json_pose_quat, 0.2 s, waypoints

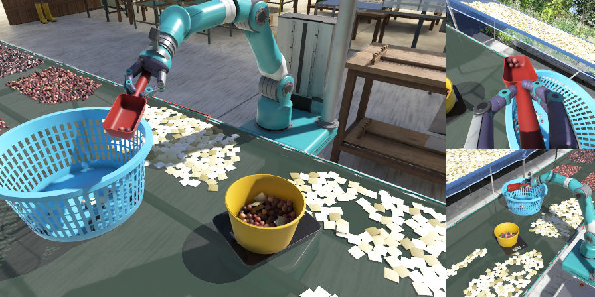R 653 -8 323, 86 29 -42, 44 -85 30, 9, tips 0 -12 121, 10 8 122, -10 16 122. Camera 1053 545 608, -65 -52 -55, -62 79 -2
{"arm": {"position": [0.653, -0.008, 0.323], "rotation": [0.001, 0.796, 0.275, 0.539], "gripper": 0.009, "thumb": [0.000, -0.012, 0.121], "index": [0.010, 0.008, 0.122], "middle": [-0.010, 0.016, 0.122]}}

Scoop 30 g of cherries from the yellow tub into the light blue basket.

{"arm": {"position": [0.676, -0.061, 0.319], "rotation": [0.035, 0.810, 0.221, 0.542], "gripper": 0.000, "thumb": [0.000, 0.010, 0.109], "index": [0.010, 0.002, 0.120], "middle": [-0.010, -0.014, 0.106]}}
